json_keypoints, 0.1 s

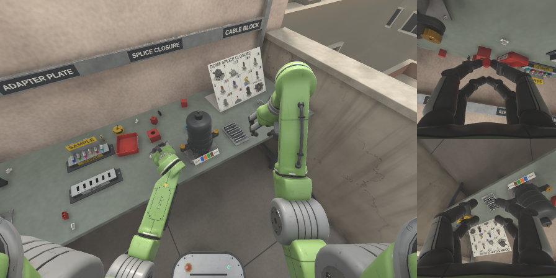R 520 -194 1137, 29 -1 -96, -1 100 -1, 30, tips 18 -23 146, 18 23 146, -18 23 146, -18 -23 146. L 570 225 931, 70 39 -59, -59 79 -17, 11, tips 18 13 147, 18 -14 147, -18 -6 146, -18 5 146. Base. Head 0 52. Camera 107 0 1610, 61 0 -79, 0 -100 0
{"right": {"points": [485.0, -193.3, 1251.6, 519.9, -219.2, 1137.0, 519.6, -169.2, 1136.5], "thumb": [18.2, -23.1, 146.5], "index": [18.4, 22.9, 146.5], "middle": [-18.4, 23.4, 146.3], "ring": [-18.4, -22.7, 146.2]}, "left": {"points": [485.8, 177.5, 1002.5, 561.0, 237.0, 928.7, 579.2, 212.7, 934.0], "thumb": [18.2, 13.0, 146.7], "index": [18.4, -13.8, 146.8], "middle": [-18.4, -6.4, 145.9], "ring": [-18.4, 5.3, 146.1]}, "base": [0.0, 0.0, 0.000], "head": [-0.001, 0.909]}

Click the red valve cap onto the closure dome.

{"right": {"points": [485.3, -193.4, 1251.6, 520.2, -219.5, 1137.0, 519.8, -169.2, 1136.5], "thumb": [18.2, -23.5, 146.4], "index": [18.4, 23.0, 146.4], "middle": [-18.4, 23.5, 146.2], "ring": [-18.4, -22.8, 146.2]}, "left": {"points": [510.3, 169.6, 1064.4, 585.1, 217.3, 983.0, 598.8, 205.0, 990.8], "thumb": [18.2, 4.9, 143.6], "index": [18.4, -2.6, 142.7], "middle": [-18.4, 0.9, 142.7], "ring": [-18.4, -3.7, 142.1]}, "base": [0.1, 0.0, 0.000]}
